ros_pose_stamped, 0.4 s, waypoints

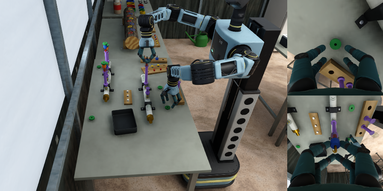R 505 -33 256, -4 25 -97, -100 0 4, 16, tips 18 -16 129, 19 16 130, -19 5 126, -19 -4 126. L 372 91 38, 0 0 -100, 71 -71 0, 45, tips 18 31 131, 19 -31 131, -19 -31 131, -19 30 131. Base. Camera 637 1142 904, -8 -79 -61, -100 8 2
right_pose: {position: {x: 0.5046, y: -0.0329, z: 0.2562}, orientation: {x: -0.701, y: 0.702, z: 0.101, w: 0.074}}
right_gripper: {position: 0.0162}
right_thumb: {thumb_x: 0.0183, thumb_y: -0.0159, thumb_z: 0.1289}
right_index: {index_x: 0.0186, index_y: 0.0165, index_z: 0.1295}
right_middle: {middle_x: -0.0186, middle_y: 0.0053, middle_z: 0.1264}
right_ring: {ring_x: -0.0186, ring_y: -0.0045, ring_z: 0.1261}
left_pose: {position: {x: 0.3720, y: 0.0910, z: 0.0382}, orientation: {x: 0.924, y: 0.383, z: 0.002, w: 0.000}}
left_gripper: {position: 0.0454}
left_thumb: {thumb_x: 0.0184, thumb_y: 0.0308, thumb_z: 0.1314}
left_index: {index_x: 0.0186, index_y: -0.0308, index_z: 0.1310}
left_middle: {middle_x: -0.0186, middle_y: -0.0308, middle_z: 0.1311}
left_ring: {ring_x: -0.0186, ring_y: 0.0304, ring_z: 0.1314}
base: {forward: 0.0000, left: 0.0000, turn_left: 0.000}

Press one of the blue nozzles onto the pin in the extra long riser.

right_pose: {position: {x: 0.5056, y: -0.0320, z: 0.2473}, orientation: {x: -0.699, y: 0.703, z: 0.109, w: 0.073}}
right_gripper: {position: 0.0014}
right_thumb: {thumb_x: 0.0183, thumb_y: 0.0156, thumb_z: 0.1115}
right_index: {index_x: 0.0186, index_y: -0.0285, index_z: 0.0955}
right_middle: {middle_x: -0.0186, middle_y: -0.0270, middle_z: 0.0993}
right_ring: {ring_x: -0.0186, ring_y: 0.0275, ring_z: 0.0991}
left_pose: {position: {x: 0.3741, y: 0.0909, z: 0.0326}, orientation: {x: 0.924, y: 0.383, z: 0.001, w: 0.000}}
left_thumb: {thumb_x: 0.0184, thumb_y: 0.0310, thumb_z: 0.1314}
left_index: {index_x: 0.0186, index_y: -0.0308, index_z: 0.1309}
left_middle: {middle_x: -0.0186, middle_y: -0.0311, middle_z: 0.1311}
left_ring: {ring_x: -0.0186, ring_y: 0.0307, ring_z: 0.1314}
base: {forward: -0.0001, left: 0.0000, turn_left: 0.000}
